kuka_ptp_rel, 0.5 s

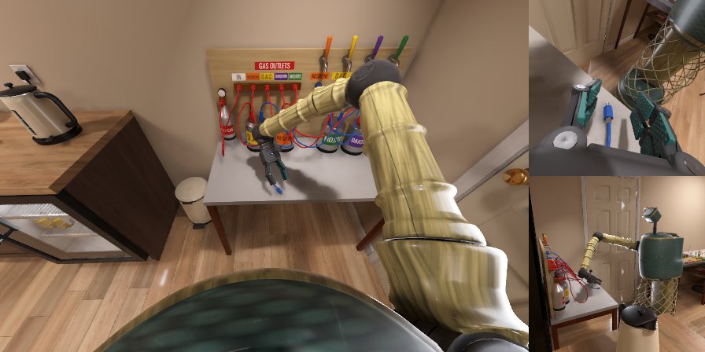R joints 109 15 38 82 -37 -99 17, 673 -141 89, -75 -28 -61, -38 93 4, 60. Torso joints 558. Base. Camera 130 -10 687, 69 -8 -72, -12 -99 0

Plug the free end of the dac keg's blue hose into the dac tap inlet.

PTP_REL {A1 -0.70, A2 -1.26, A3 -0.81, A4 -0.22, A5 -1.07, A6 -1.08, A7 -0.72}
